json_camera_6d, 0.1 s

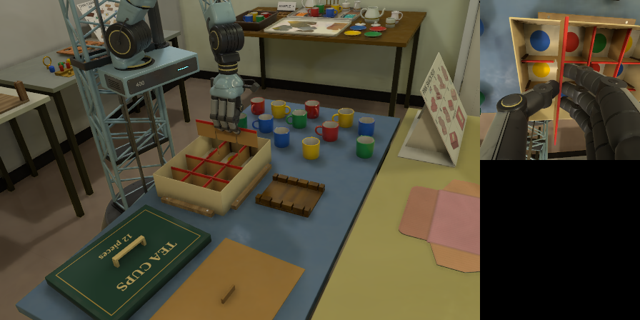R -30 -113 1340, 4 89 45, -49 41 -77, 0, tips 0 -11 175, 30 10 178, 0 10 177, -30 9 178. Base. Camera 767, -8 -85 -52
{"arm": {"position": [-0.030, -0.113, 1.340], "rotation": [0.870, 0.194, -0.454, -0.493, 0.408, -0.769], "gripper": 0.000, "thumb": [0.000, -0.011, 0.175], "index": [0.030, 0.010, 0.178], "middle": [0.000, 0.010, 0.177], "ring": [-0.030, 0.009, 0.178]}, "base": [0.000, 0.000, 0.000]}

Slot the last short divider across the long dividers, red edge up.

{"arm": {"position": [-0.028, -0.111, 1.343], "rotation": [0.889, 0.224, -0.399, -0.457, 0.408, -0.790], "gripper": 0.000, "thumb": [0.000, 0.004, 0.168], "index": [0.030, 0.002, 0.174], "middle": [0.000, 0.003, 0.175], "ring": [-0.030, -0.001, 0.174]}, "base": [0.000, 0.000, -0.001]}
